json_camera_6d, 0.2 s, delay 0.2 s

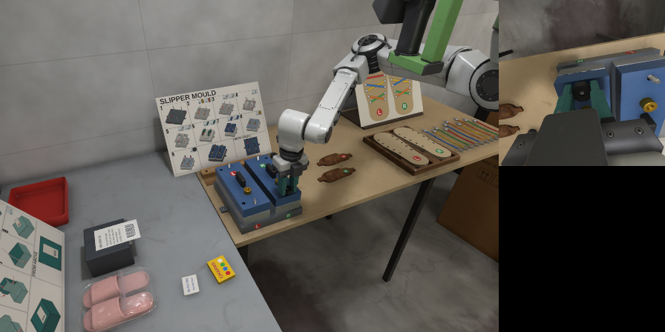R 118 70 991, -1 81 59, -90 25 -36, 29. Base. Camera 717, 1 -81 -58
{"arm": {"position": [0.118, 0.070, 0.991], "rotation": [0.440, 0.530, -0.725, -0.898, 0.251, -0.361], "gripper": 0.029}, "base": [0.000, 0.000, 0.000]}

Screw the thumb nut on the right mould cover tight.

{"arm": {"position": [0.119, 0.071, 0.991], "rotation": [-0.497, 0.505, -0.706, -0.868, -0.295, 0.400], "gripper": 0.020}, "base": [0.000, 0.000, 0.000]}
